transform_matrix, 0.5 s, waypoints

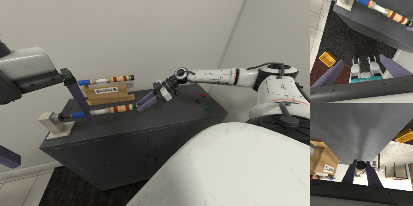R 479 -289 81, 42 70 -58, -86 52 0, 31. L 373 4 249, 0 0 -100, 0 -100 0, 128. Head -44 40. Camera 131 -59 456, 54 -53 -65, -70 -72 0
right matrix: -0.297 -0.856 0.423 0.479 -0.496 0.516 0.698 -0.289 -0.816 -0.002 -0.578 0.081; gripper: 0.031
left matrix: 1.000 0.002 0.000 0.373 0.002 -1.000 -0.001 0.004 0.000 0.001 -1.000 0.249; gripper: 0.128
head: -0.772 0.706

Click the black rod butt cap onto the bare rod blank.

right matrix: -0.296 -0.856 0.423 0.486 -0.496 0.516 0.698 -0.278 -0.816 -0.003 -0.578 0.082; gripper: 0.000
left matrix: 1.000 0.003 0.000 0.373 0.003 -1.000 -0.001 0.004 0.000 0.001 -1.000 0.249
head: -0.771 0.706
